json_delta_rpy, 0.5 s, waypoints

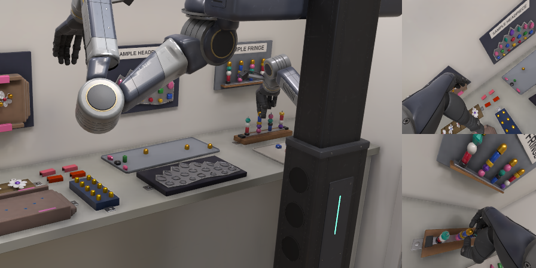R 451 -296 901, 3 -2 -100, 86 -51 4, 13, tips 17 27 106, 17 67 108, 7 43 74, -10 40 65, -21 39 59. L 354 402 1149, 0 0 -100, -100 0 0, 96, tips 15 12 123, 21 -106 124, 4 -106 125, -13 -107 122, -28 -104 102. Base. Camera -941 947 1434, 77 -55 -31, -57 -82 6

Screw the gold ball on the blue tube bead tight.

{"right": {"position": {"x": 3.8, "y": 1.6, "z": -0.2}, "rotation": {"roll": 0.2, "pitch": -0.6, "yaw": 62.2}, "grip": 0.05, "thumb": {"thumb_x": 0.0, "thumb_y": 5.0, "thumb_z": 1.0}, "index": {"index_x": 1.0, "index_y": -6.0, "index_z": 0.0}, "middle": {"middle_x": 0.0, "middle_y": 0.1, "middle_z": -0.2}, "ring": {"ring_x": 0.1, "ring_y": 0.7, "ring_z": 0.0}, "little": {"little_x": 0.0, "little_y": -0.1, "little_z": 0.6}}, "left": {"position": {"x": 1.0, "y": 0.1, "z": -0.4}}, "base": {"forward": -0.3, "left": -0.2, "turn_left": 0.0}}
